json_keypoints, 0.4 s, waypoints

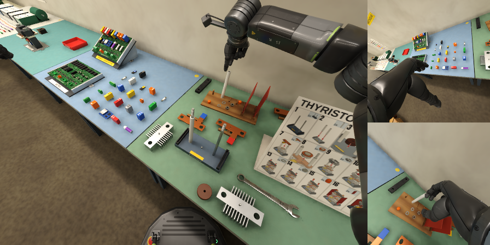R 660 -180 237, 0 1 -100, 92 -40 -1, 32, tips 15 23 125, 24 70 125, 6 70 126, -10 40 66, -21 39 59. L 370 407 399, 0 0 -100, -100 0 0, 96, tips 15 12 123, 21 -106 124, 4 -106 125, -13 -107 122, -28 -104 102. Base. Head 0 48. Camera 105 1 560, 62 0 -79, 0 -100 0
{"right": {"points": [660.8, -180.4, 356.7, 636.6, -169.1, 236.8, 684.3, -190.2, 236.6], "thumb": [15.0, 22.9, 124.6], "index": [24.0, 70.0, 125.5], "middle": [6.2, 70.1, 125.5], "ring": [-9.7, 39.9, 66.3], "little": [-21.4, 38.9, 59.1]}, "left": {"points": [370.0, 407.2, 519.2, 312.5, 406.8, 399.0, 428.5, 406.8, 399.4], "thumb": [15.0, 12.0, 123.1], "index": [21.1, -105.6, 124.2], "middle": [4.0, -106.2, 125.3], "ring": [-12.6, -106.9, 121.5], "little": [-28.1, -104.4, 102.2]}, "base": [0.0, 0.0, 0.000], "head": [0.000, 0.837]}

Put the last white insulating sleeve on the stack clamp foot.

{"right": {"points": [714.2, -212.8, 330.5, 691.0, -200.1, 210.6, 736.9, -224.6, 210.4], "thumb": [15.1, 22.8, 124.5], "index": [23.9, 70.0, 125.4], "middle": [6.2, 70.2, 125.5], "ring": [-9.8, 39.9, 66.3], "little": [-21.2, 39.0, 59.2]}, "left": {"points": [370.2, 406.5, 519.6, 312.1, 406.4, 399.7, 428.1, 406.4, 399.6]}, "base": [-0.3, -0.2, 0.000], "head": [0.002, 0.837]}
